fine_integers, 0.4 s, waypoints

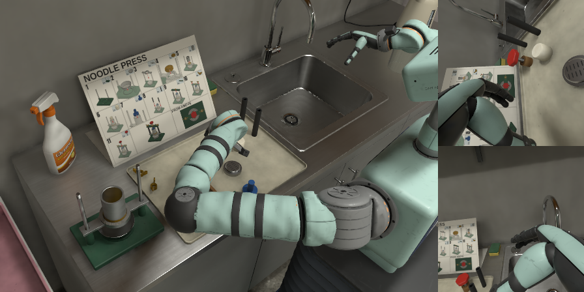R 397 -274 344, 34 73 -60, 92 -40 3, 81, tips 13 -10 103, 18 89 104, 3 90 105. L 513 137 129, 33 26 -91, -62 79 0, 63, tips 13 -2 105, 18 -77 105, 4 -77 105. Base. Camera -88 760 996, 47 -53 -71, -69 -72 8
39671,-27366,34356,-20448,-13565,-10462,8060,1261,-1034,10330,1783,8898,10428,339,8962,10528,51281,13699,12927,-8881,25732,1992,6256,1282,-167,10454,1767,-7684,10514,364,-7681,10528,0,0,0

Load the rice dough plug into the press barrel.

39656,-27408,34353,-20435,-13565,-10469,8060,1258,-1031,10331,1785,8896,10429,337,8960,10529,51457,4217,9434,-5974,26390,1352,5727,1282,-462,10453,1767,-7440,10514,364,-7568,10527,16,-4,-3
